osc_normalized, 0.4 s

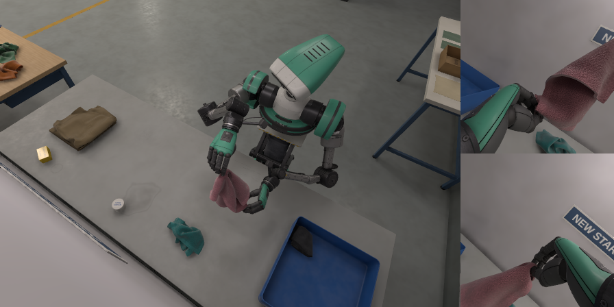R 627 -62 468, 46 8 -88, 87 17 47, 0, tips 16 42 123, 21 57 126, 4 55 125, -13 50 122, -27 51 109. L 605 23 227, 68 -68 -26, -73 -63 -27, 0, tips 16 -43 122, 20 -59 125, 4 -56 124, -12 -53 122, -27 -55 109. Base. Camera 987 130 1161, -52 -24 -82, -49 87 5

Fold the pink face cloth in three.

[-0.002, -0.121, -0.017, 0.000, 0.000, 0.000, 1.00, 0.000, 0.000, 0.000, 0.000, 0.000, 0.000, 0.000, 0.000, 0.000, 0.000, 0.000, 0.000, 0.000, 0.000, 0.000, -0.004, 0.110, 0.157, 0.367, 0.000, -0.068, 1.00, 0.000, 0.000, 0.000, 0.000, 0.000, 0.000, 0.000, 0.000, 0.000, 0.000, 0.000, 0.000, 0.000, 0.000, 0.000, 0.000, 0.000, 0.000]
